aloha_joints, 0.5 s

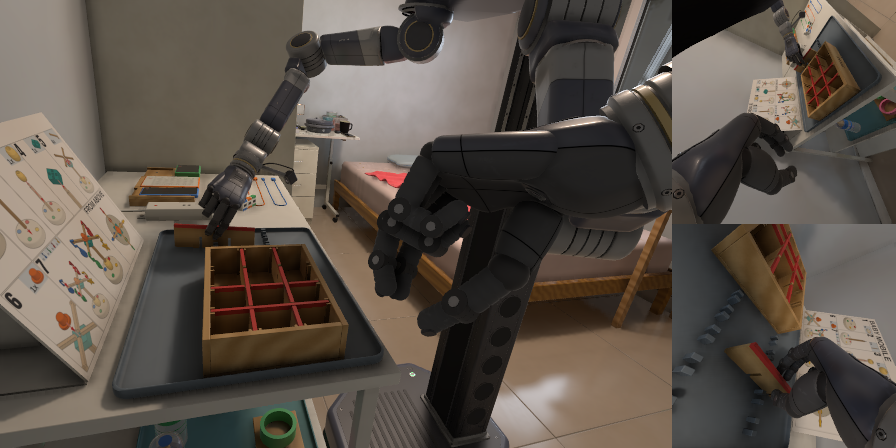R joints 34 77 -130 76 46 0 0, 556 -93 830, 48 -3 -88, 17 98 6, 19, tips 15 30 124, 24 64 125, 6 64 125, -9 40 66, -21 39 60. L joints 66 45 -6 72 65 -116 -110, 422 500 1023, 50 0 -87, -29 94 -17, 20, tips 15 -29 124, 24 -64 125, 7 -65 125, -10 -40 66, -21 -39 60. Torso joints 647. Base. Camera 545 689 1150, -30 -89 -35, -96 28 10
[1.144, 0.779, -0.110, 1.260, 1.141, -2.017, -1.927, 0.21, 0.015, -0.029, 0.124, 0.024, -0.064, 0.125, 0.007, -0.065, 0.125, -0.010, -0.040, 0.066, -0.021, -0.039, 0.060, 0.587, 1.341, -2.276, 1.328, 0.795, 0.008, -0.008, 0.20, 0.015, 0.030, 0.124, 0.024, 0.064, 0.125, 0.006, 0.064, 0.125, -0.009, 0.040, 0.066, -0.021, 0.039, 0.060, 0.647, 0.000, 0.000, 0.000]

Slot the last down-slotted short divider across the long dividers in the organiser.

[1.144, 0.779, -0.110, 1.260, 1.141, -2.017, -1.927, 0.21, 0.015, -0.028, 0.124, 0.024, -0.064, 0.125, 0.007, -0.065, 0.125, -0.010, -0.040, 0.066, -0.021, -0.039, 0.059, 0.587, 1.342, -2.276, 1.328, 0.796, 0.008, -0.008, 0.04, 0.015, 0.038, 0.124, 0.024, 0.054, 0.125, 0.006, 0.056, 0.125, -0.009, 0.040, 0.066, -0.021, 0.039, 0.060, 0.647, 0.000, 0.000, 0.000]
